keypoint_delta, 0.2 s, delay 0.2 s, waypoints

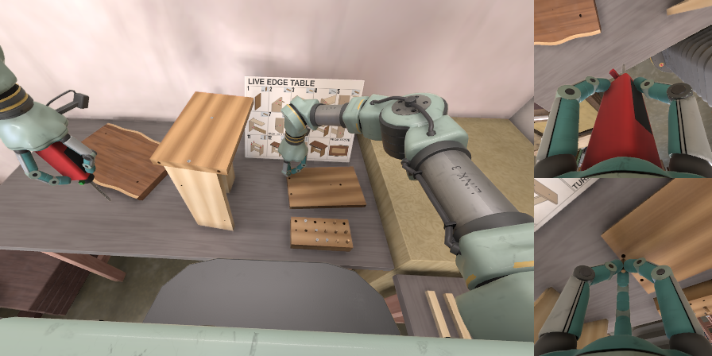R 84 601 488, 0 100 0, 46 0 -89, 3, tips 0 -9 146, 9 5 146, -9 5 146. L -410 364 303, 1 100 0, 100 -1 -5, 39, tips 0 25 145, 21 -16 146, -30 -11 145. Base. Head 2 53. Camera 1524, 0 80 60, 100 0 0

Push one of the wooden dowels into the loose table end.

R500512499502501495497501503t500505498i493496497m508496496 L500499498485499503514499502t499468481i459524467m544523468 B500499500
